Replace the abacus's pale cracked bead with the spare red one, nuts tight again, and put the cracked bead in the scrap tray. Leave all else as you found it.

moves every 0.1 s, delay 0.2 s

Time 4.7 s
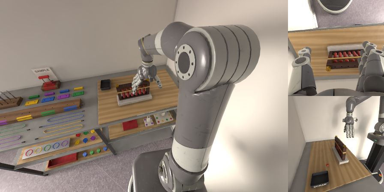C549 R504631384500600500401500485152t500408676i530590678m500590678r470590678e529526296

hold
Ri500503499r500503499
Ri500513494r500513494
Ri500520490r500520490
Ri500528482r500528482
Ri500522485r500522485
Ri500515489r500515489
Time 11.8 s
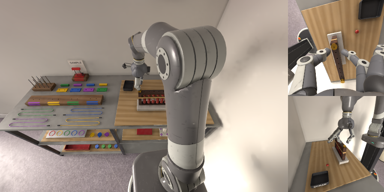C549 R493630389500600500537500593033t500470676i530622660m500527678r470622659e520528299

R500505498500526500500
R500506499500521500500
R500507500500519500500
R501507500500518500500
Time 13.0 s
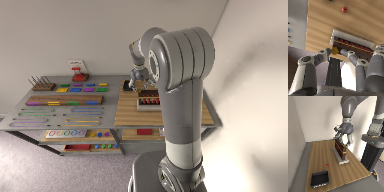C549 R493638388500600500597500523026t500474676i530621660m500523678r470621660e516529301

Rt500505498i500501499m500493497r500501499
Rt500510497i500498502m500488495r500498502
Rt500512497i500494505m500486495r500494505
R501500500501497499500t500511497i500492506r500492506
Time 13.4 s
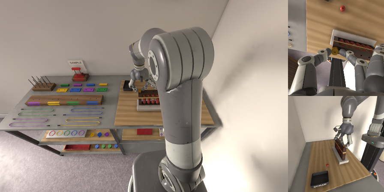C549 R493638388500600500598500522020t500474675i530620662m500518676r470620662e516529301

R501500501501479499500t500511497i500492506m500487496r500492506
R501501501500460500500i500494505r500494504
R501501501499451500500i500494504r500494504
R501501500500449500500i500496502r500495503
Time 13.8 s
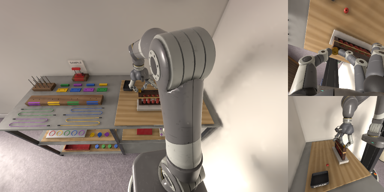C549 R493638388500600501581500559018t500475675i530611668m500517676r470610669e517529301

R501501500500450500500i500498501r500494503
R501501500500450500500
R501501500500449500500r500495503
R501501499500450500500r500494503
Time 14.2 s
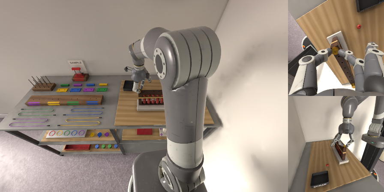C549 R492638388500600501527499596018t500476675i530603673m500517677r470604672e520529302

R501501499500450500500
R501501499500450500500
R502502499500450500500r500496501
R502502499500450499500
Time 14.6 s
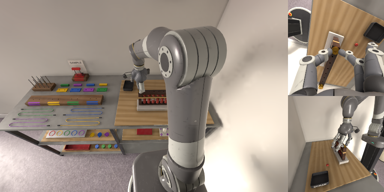C549 R492638388499600501452499588017t500477675i530603673m500518677r470598675e522529302

R502501499500450499500
R502502499499449500500
R502502499499449500500
R502502499500450500500
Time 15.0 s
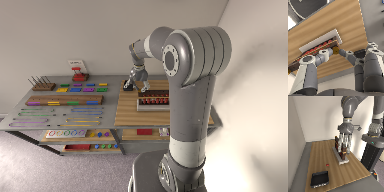C549 R492638388499600500402499520017t500478675i530603673m500519677r470595676e525529303

R502502499500450500500
R503502499500450499500t500507498m500484494r500499501
R503502500500450499500
R503502500500450500500t500505498i500504498m500489496
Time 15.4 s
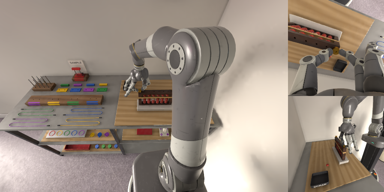C549 R492638387499600500416499446017t500478675i530603673m500519677r470595676e527529304

R503502500500450500500t500502499i500501499m500496499r500500499
R503502500500453499500t500499500i500501500m500501500
R503502500500471499500t500498500i500499501m500502500r500501499
R502501500500490500500t500496500i500496503m500502500
